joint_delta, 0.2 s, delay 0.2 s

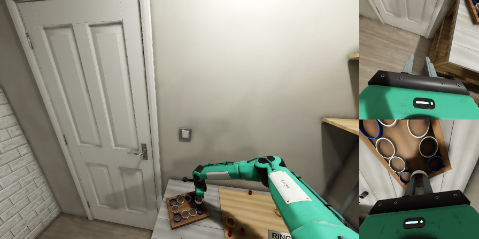R joints 73 46 -108 72 87 -58 -35, 629 -392 831, -1 0 -100, 90 -43 -1, 20. L joints 38 58 -92 125 -6 -52 76, 435 189 863, 63 -27 -73, -40 -91 -1, 30. Torso joints 773. Base. Camera 141 -38 1604, 85 -38 -35, -41 -91 0

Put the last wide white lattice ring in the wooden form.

R485474498464506517487505 L500500500500499501500500 B500500500
